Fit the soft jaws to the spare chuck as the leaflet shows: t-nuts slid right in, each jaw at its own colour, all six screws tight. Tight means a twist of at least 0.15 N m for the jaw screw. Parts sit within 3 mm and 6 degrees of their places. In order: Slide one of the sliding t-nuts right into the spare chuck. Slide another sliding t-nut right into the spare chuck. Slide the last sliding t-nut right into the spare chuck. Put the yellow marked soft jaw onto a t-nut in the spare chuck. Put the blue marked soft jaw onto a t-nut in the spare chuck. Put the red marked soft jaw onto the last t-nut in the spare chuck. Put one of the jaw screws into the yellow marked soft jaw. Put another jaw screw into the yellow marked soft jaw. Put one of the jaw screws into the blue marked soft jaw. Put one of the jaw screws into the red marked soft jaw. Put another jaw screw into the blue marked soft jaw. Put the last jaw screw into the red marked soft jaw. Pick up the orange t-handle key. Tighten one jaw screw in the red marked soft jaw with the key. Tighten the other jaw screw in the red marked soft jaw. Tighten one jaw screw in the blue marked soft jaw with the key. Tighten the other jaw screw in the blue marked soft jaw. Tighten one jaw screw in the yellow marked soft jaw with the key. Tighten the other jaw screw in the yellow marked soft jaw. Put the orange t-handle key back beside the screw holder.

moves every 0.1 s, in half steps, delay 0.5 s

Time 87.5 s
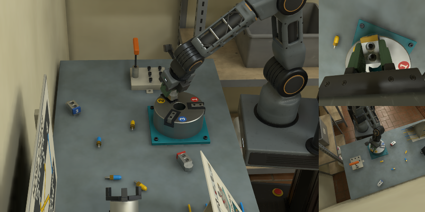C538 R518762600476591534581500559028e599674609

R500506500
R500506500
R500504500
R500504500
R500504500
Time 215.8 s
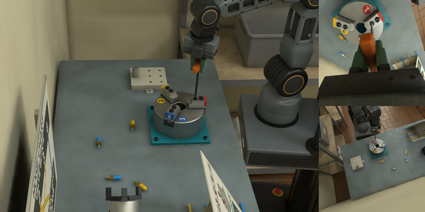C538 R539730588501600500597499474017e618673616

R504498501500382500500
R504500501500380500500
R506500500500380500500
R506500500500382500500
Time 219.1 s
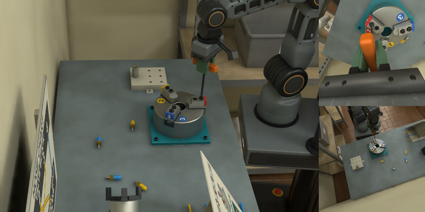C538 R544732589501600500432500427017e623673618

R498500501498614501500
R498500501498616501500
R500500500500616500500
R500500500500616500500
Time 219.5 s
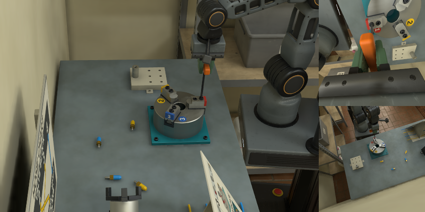C538 R544733588500600500400500502017e623673618

R500500500500616500500
R498500501500614500500
R498500501500614500500
R500500500498616501500
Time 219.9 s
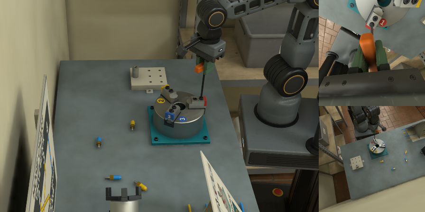C538 R543733589501600500443501582017e622673617

R501500502499616503500
R500500500500614500500
R500500500500616500500
R500500500500616500500
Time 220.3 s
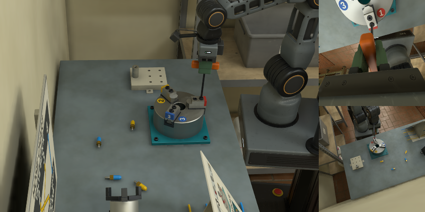C538 R543733589501600500523500597017e622673617

R500500500501616502500
R500498500500616500500
R500498500500616500500
R500496500500606500500
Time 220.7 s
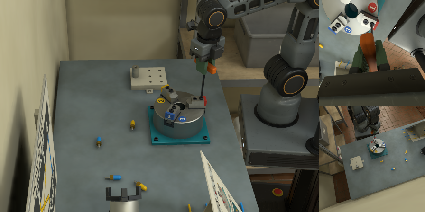C538 R543733589501600499583500556017e622673617

R500494500501554502500
R500490500501494502500
R500490500501438502500
R500496500500400500500
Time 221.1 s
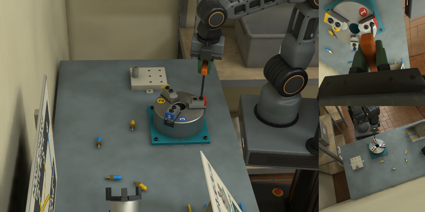C538 R543733589501600500597499475017e623673618

R500500500499384498500
R498502501499382498500
R498500501500380500500
R500500500500380500500
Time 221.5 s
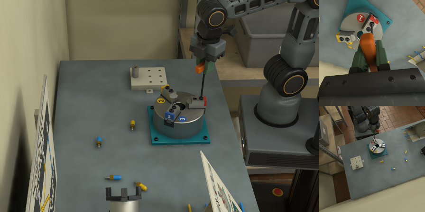C538 R543731589500600500582500443017e623673618

R500500500500380500500
R500500500500380500500
R500500500500380500500
R500500500500382500500
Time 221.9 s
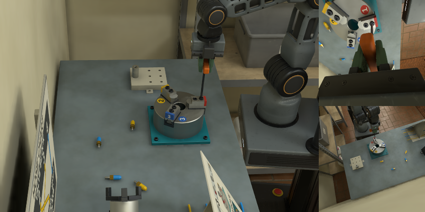C538 R543732589501600499597499523017e623673617

R500500500500380500500
R500500500500380500500
R502500499500380500500
R502500499500380500500
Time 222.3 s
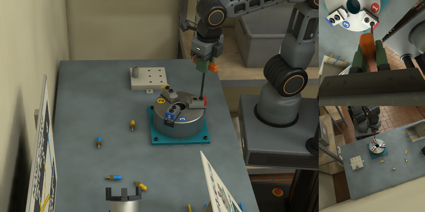C538 R543732589501600499553500585017e622673617

R500498500501382502500
R500498500501382502500
R500500500500380500500
R500500500500378500500
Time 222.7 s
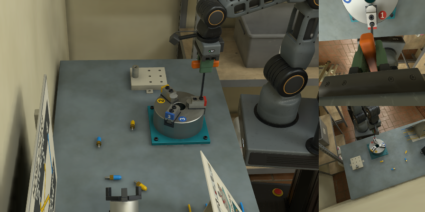C538 R543732588501600500459501591017e622673617

R500500500500380500500
R501500502500380500500
R501500502500382500500
R500500500500380500500
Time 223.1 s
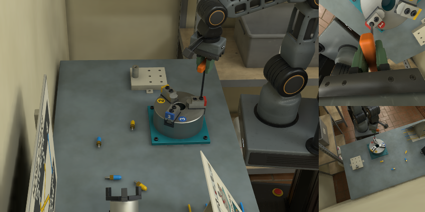C538 R543731588500600500404500527017e623673618

R500500500501380502500
R500502500501386502500
R500504500500428500500
R500506500500480500500
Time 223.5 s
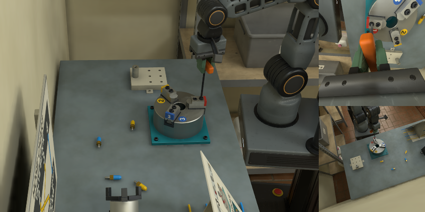C538 R544732588501600500412500453017e623673618

R500504500500546500500
R500500500500596500500
R500500500500618500500
R500500500500622500500
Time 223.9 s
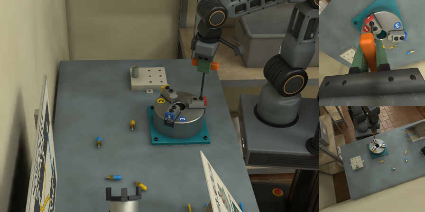C538 R544732589500600500485500401017e623673618

R500500500500622500500
R500500500500622500500
R498500501500622500500
R498500501500622500500
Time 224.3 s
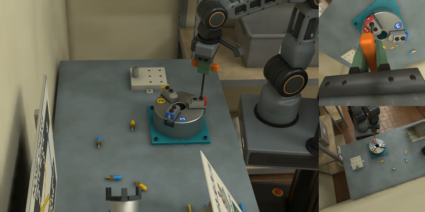C538 R544733588501600500447500415017e623673618

R498500501500622500500
R500500500500622500500
R500500500500622500500
R500500500500624500500
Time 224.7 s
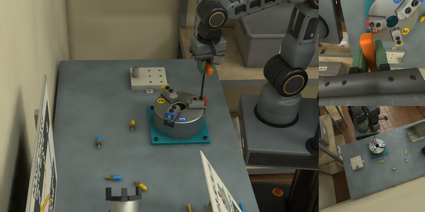C538 R544733588500600500403500477017e623673618

R498500501500624500500
R498500501500622500500
R500500500500622500500
R500500500500622500500
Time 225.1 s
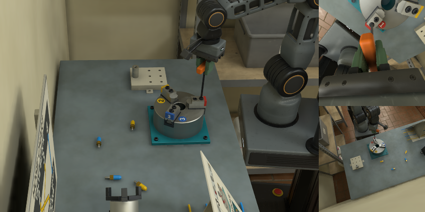C538 R543733588501600500429501570017e622673618

R501500502501624502500
R501500502498624501500
R501500502498624501500
R500500500500622500500
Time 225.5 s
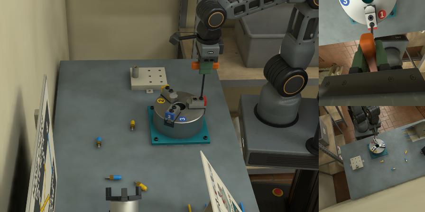C538 R543733588501600500510500599017e622673617

R500500500502622499500
R500500500500622500500
R500500500500622500500
R500500500500614500500
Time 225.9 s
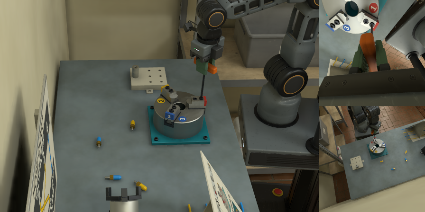C538 R543733589501600499578500562017e623673617

R500500500500572500500
R500500500501528502500
hold
hold
